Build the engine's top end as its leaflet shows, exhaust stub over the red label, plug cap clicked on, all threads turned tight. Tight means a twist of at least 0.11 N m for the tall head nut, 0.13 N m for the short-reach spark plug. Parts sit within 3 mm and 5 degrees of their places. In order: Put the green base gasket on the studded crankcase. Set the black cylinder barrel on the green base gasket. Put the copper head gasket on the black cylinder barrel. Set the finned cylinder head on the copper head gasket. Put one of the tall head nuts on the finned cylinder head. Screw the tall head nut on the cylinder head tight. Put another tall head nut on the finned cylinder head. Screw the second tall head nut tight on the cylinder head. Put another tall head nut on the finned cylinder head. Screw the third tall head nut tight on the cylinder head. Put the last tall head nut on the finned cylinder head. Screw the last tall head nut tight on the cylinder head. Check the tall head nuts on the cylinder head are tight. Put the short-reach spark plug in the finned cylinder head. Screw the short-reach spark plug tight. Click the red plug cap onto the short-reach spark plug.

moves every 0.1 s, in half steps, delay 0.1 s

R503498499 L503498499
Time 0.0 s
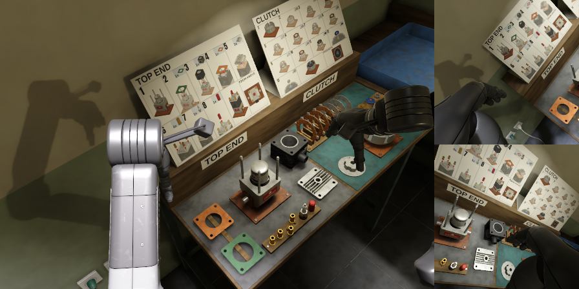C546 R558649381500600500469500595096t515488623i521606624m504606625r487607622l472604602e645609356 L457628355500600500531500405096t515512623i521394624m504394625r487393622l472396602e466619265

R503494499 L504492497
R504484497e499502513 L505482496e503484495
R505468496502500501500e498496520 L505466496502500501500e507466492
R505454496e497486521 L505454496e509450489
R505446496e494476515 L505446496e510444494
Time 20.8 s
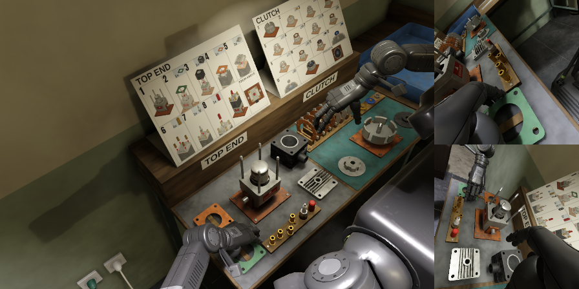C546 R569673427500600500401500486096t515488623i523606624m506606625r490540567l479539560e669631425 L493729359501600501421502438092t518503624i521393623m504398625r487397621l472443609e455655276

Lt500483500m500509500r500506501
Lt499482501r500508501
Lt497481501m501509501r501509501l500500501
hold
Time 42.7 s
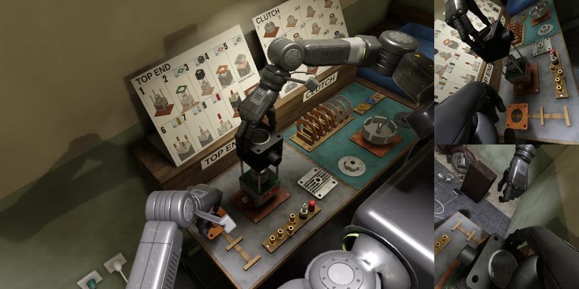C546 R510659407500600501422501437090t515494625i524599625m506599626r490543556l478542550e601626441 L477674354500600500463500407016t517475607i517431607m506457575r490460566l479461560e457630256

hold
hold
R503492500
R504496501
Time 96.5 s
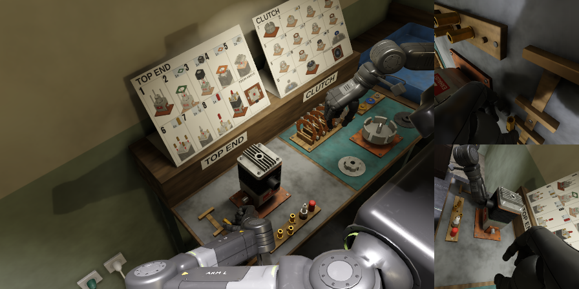C546 R569673428500600500401500484013t516527624i516566626m506544574r490540566l479539559e669629426 L485727382424550542435450443014t515473624i515433625m507456574r490460566l478461559e453652305

hold
Lt500496500i500504500
hold
Lt500496500i500504500
Lt500497500i500504500
Lt500497500i500504500
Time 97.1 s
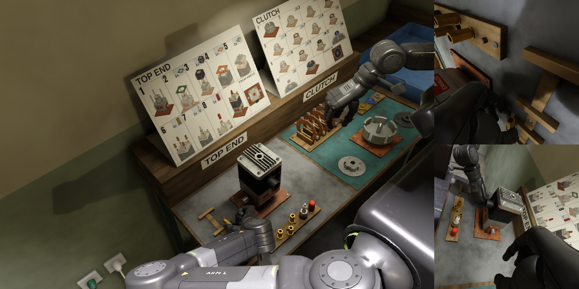C546 R569673428500600500401500484013t516527624i516566626m506544574r490540566l479539559e669629426 L485727382424550542435450443008t515469624i515436625m507456574r490460566l478461559e453652305

Lt500497500i500504500
Lt500497500i501504500
Lt500496500i501505500
Lt500498499i500503499
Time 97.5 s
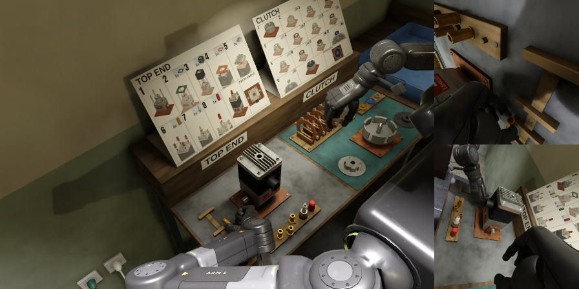C546 R569673428500600500401500484013t516527624i516566626m506544574r490540566l479539559e669629426 L485727382424550542435450443003t515467624i516440626m507456574r490460566l478461559e453652305

Lt501493498i501508497m500500498r500499498l501500499
Lt501488496i502512495m500500497r500500497l501500497
Lm500500497r500500497
L498496499t501487496i502512496m500500497r500500497l501500497
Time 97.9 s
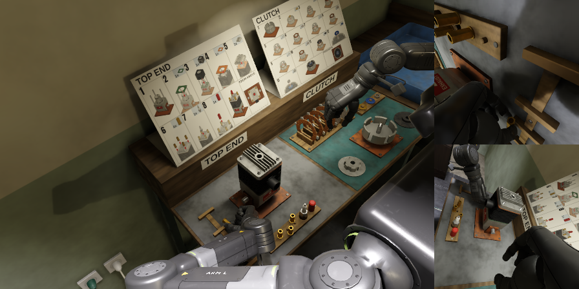C546 R569673428500600500401500484013t516527624i516566626m506544574r490540566l479539559e669629426 L485727382424550542435450443002t515466624i516443625m507456572r490460564l479461558e453652305

L498494499m500500497r500500497
L497488498m500500497r500500497l501499498
L498484496m500500497r500500497l500500498
L498480496e493482499
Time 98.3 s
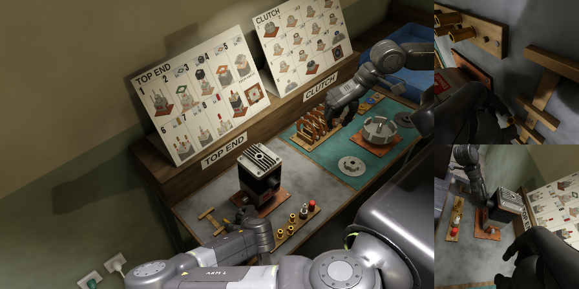C546 R569673428500600500401500484013t516527624i516566626m506544574r490540566l479539559e669629426 L485726382424551542435450443001t515465624i516443625m507456568r490460561l479460555e453652305

L497478498m500500497r500499497l500500498
L497482498
Lm500500497l500499498
hold
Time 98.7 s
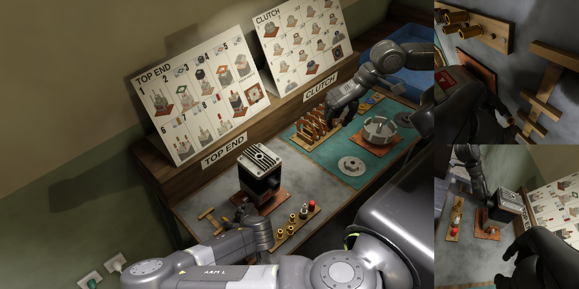C546 R569673428500600500401500484013t516527624i516566626m506544574r490540566l479539559e669629426 L485723381424550542435450443001t515465624i516443625m507456565r490459558l479460553e452649305

Lm500499498r499499499l500499499
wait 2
Lt502487496r500498499l500499500
L500492497501500498500
L498482499505498494500
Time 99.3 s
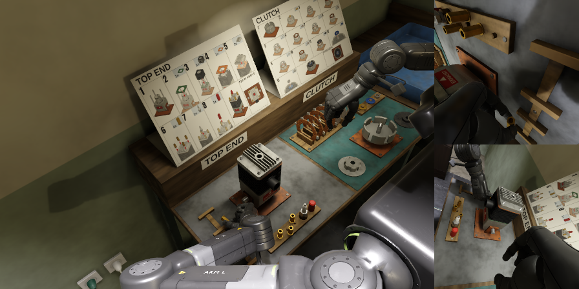C546 R569673428500600500401500484013t516527624i516566626m506544574r490540566l479539559e669629426 L485722381424550542435450443002t515465624i516443625m507455563r490458556l478459551e452649304

L498462499511494483500
L498440499519488466500
L496424499525482451500
L496416502531476441500
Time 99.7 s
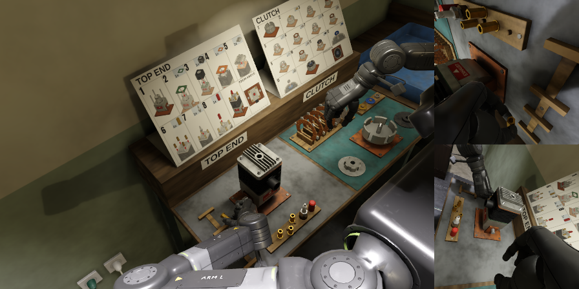C546 R569673428500600500401500484013t516527624i516566626m506544574r490540566l479539559e669629426 L485717381428556542433461437002t516465624i516442625m507455563r490457556l478458551e451646299

L498416506532470436500
L500422510529466434500
L500428516526464434500e503490454
L501434518523464432500
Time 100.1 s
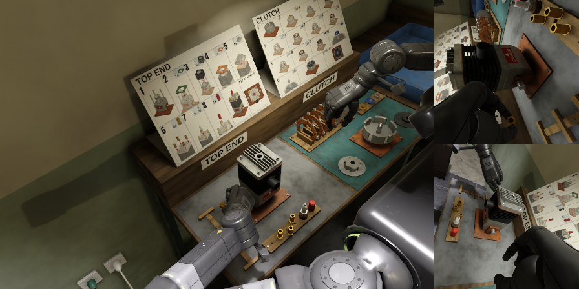C546 R569673427500600500401500484013t516527624i516566626m506544574r490540566l479539559e669629426 L485702382447573543438501422002t516465624i516442625m507455563r490457556l478458551e450643284

L503436522520462432500
L504440524516460434500
L507442526513458434500
L508446529509456433500
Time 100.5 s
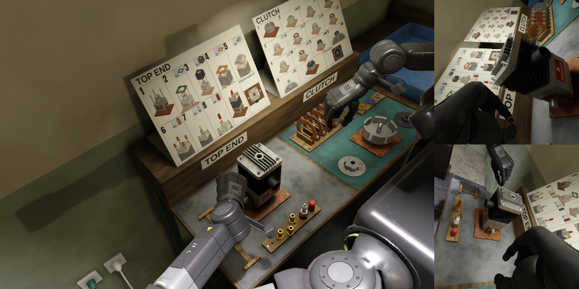C546 R569673428500600500401500484013t516527624i516566626m506544574r490540566l479539559e669629426 L486691386471585544467534412002t516465624i516442625m507455563r490457556l478458551e451642279

L511450534505456432500
L510450539502454433500e497506543
L512452543498454435500
L513450545495454435500
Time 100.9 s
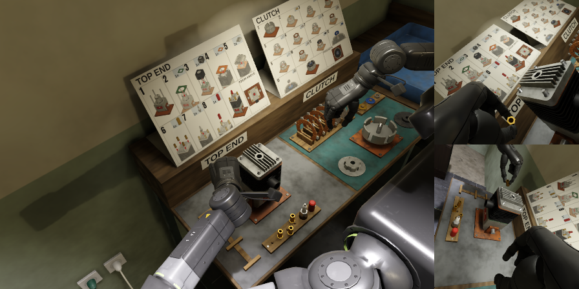C546 R569673428500600500401500484013t516527624i516566626m506544574r490540566l479539559e669629426 L489681393498590542511542410002t516465624i516442625m507455563r490457556l478458551e451644283

L516450551491456434500
L518446555488456435500
L518456552486460440500
L515478545484468452500e504496566
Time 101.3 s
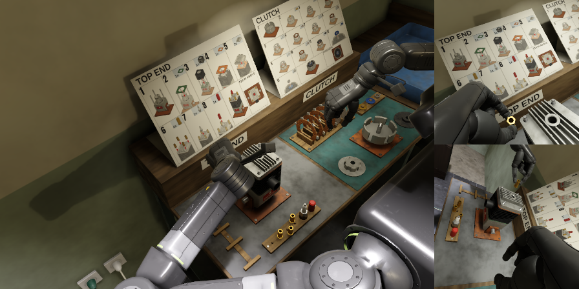C546 R569673428500600500401500484013t516527624i516566626m506544574r490540566l479539559e669629426 L493672402524588541552524418002t516465624i516442625m507455563r490457556l478458551e450645296

L511502529487478467500
L505516514494488482500
L502516501
L498510496
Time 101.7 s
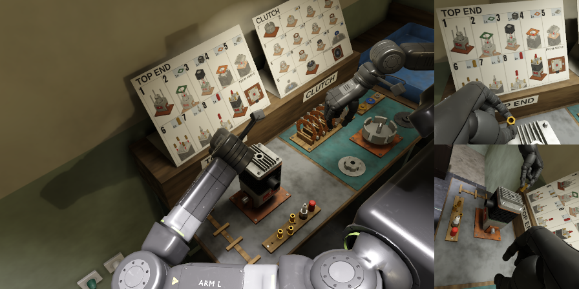C546 R569673428500600500401500484013t516527624i516566626m506544574r490540566l479539559e669629426 L496670409539583539568502427002t516465624i516442625m507455563r490457556l478458551e451645306

hold
hold
L501498498500500500500
hold
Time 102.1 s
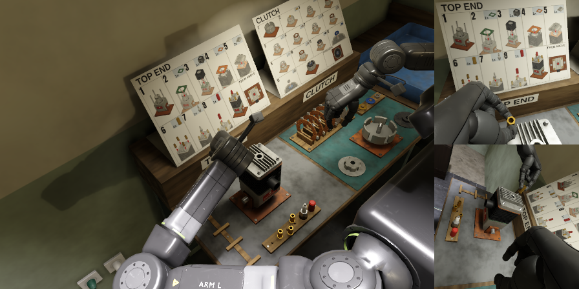C546 R569673428500600500401500484013t516527624i516566626m506544574r490540566l479539559e669629426 L496672409539583539568502427002t516465624i516442625m507455563r490457556l478458551e452646306

L500502497
L498504496
L498508496
L500506497501500498500
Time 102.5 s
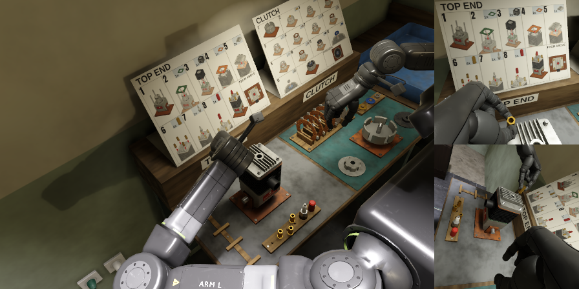C546 R569673428500600500401500484013t516527624i516566626m506544574r490540566l479539559e669629426 L496672409539583539568502427002t516465624i516442625m507455563r490457556l478458551e452646305

L500506497
L500504497
L500504497
L501506498
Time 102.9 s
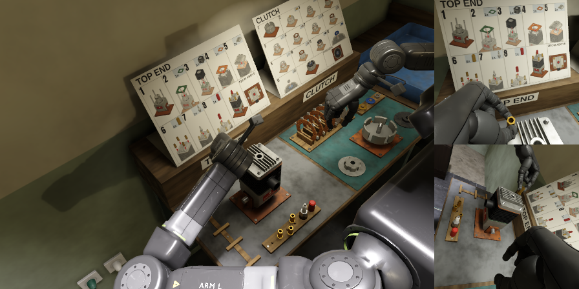C546 R569673428500600500401500484013t516527624i516566626m506544574r490540566l479539559e669629426 L496674409540583540568502427002t516465624i516442625m507455563r490457556l478458551e452647305

L500506497
L500506497
L500506497
hold
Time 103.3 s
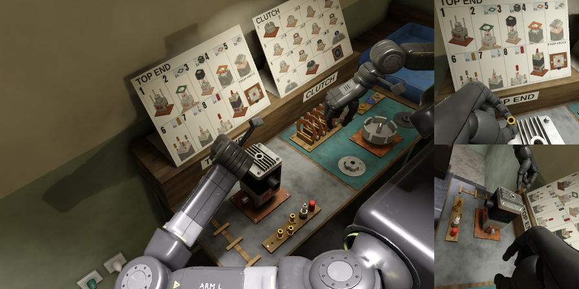C546 R569673428500600500401500484013t516527624i516566626m506544574r490540566l479539559e669629426 L496675409540583539568502427002t516465624i516442625m507455563r490457556l478458551e452648305

L500502500500506500500
L498500499498512499500
L497500500498522499500
L499500502500532500500
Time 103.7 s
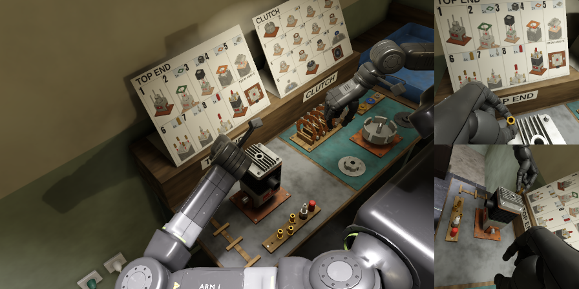C546 R569673428500600500401500484013t516527624i516566626m506544574r490540566l479539559e669629426 L496676409541583538566501425002t516465624i516442625m507455563r490457556l478458551e452648304

L498500503500544500500
L498500503500552500500
L498500503500556500500
L498500506500558500500
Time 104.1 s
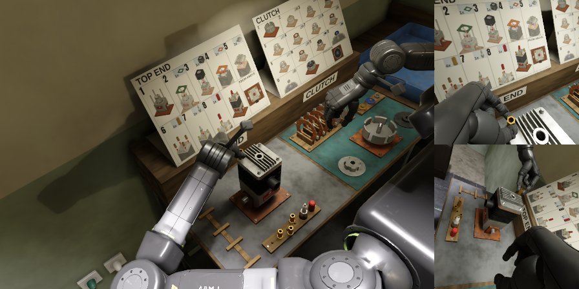C546 R569673428500600500401500484013t516527624i516566626m506544574r490540566l479539559e669629426 L496676409550583525545501410002t516465624i516442625m507455563r490457556l478458551e451645302

L498500506500560500500
L499500504500560500500
L501500506502558501500
L501500506502558501500
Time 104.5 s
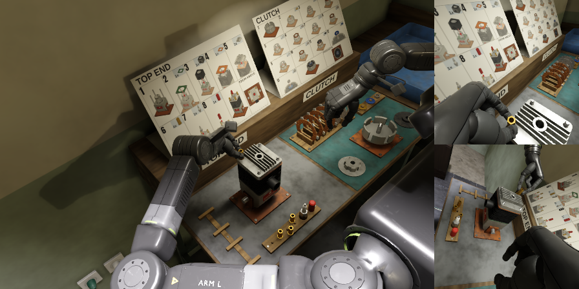C546 R569673428500600500401500484013t516527624i516566626m506544574r490540566l479539559e669629426 L496676409556583505509501400002t517465624i516442625m507455563r490457556l478458551e451644307

L502500504500560500500e519508563
L502500504501558498500
L503498502501550498500
L503498502500536500500
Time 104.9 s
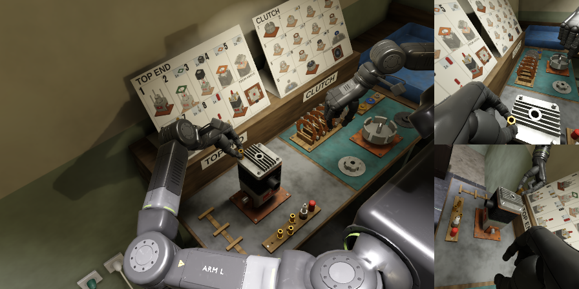C546 R569673428500600500401500484013t516527624i516566626m506544574r490540566l479539559e669629426 L496676410554583484471501404002t517465624i516443625m507455563r490457556l478458551e455646318

L503498500502522501500
hold
hold
hold
